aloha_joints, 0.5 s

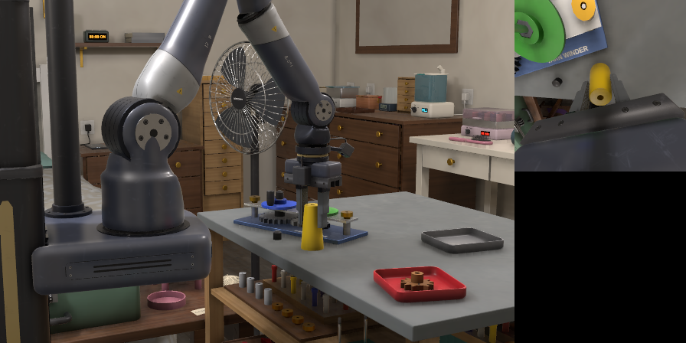R joints -12 36 109 0 35 -18, 414 75 58, 0 0 -100, 50 -87 0, 38. Torso joints 465. Base. Camera -139 -1289 389, 30 94 -16, 95 -30 -1
[-0.211, 0.627, 1.894, -0.005, 0.618, -0.310, 0.35, 0.465, 0.000, 0.000, 0.000]

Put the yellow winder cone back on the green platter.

[-0.209, 0.517, 1.878, -0.003, 0.745, -0.315, 0.30, 0.465, 0.000, 0.000, 0.000]
